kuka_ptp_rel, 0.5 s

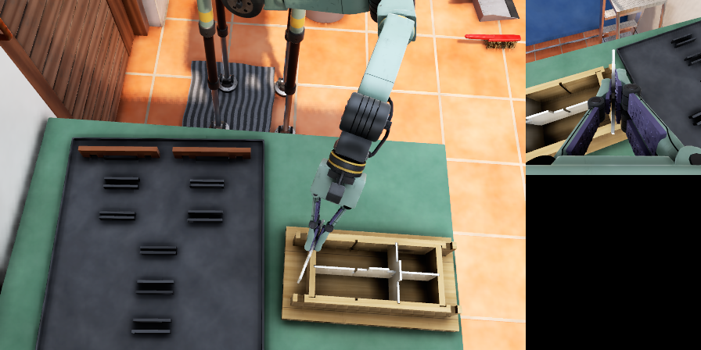R joints -75 109 79 90 70 53 0, 864 178 196, 71 -24 -67, -32 -95 -1, 3. Torso joints 595. Base. Camera 1089 78 1048, -38 -1 -93, -7 100 2

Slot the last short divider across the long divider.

PTP_REL {A1 0.31, A2 0.87, A3 2.17, A4 -5.64, A5 9.26, A6 1.50, A7 -12.27}
GRIP(0.0)
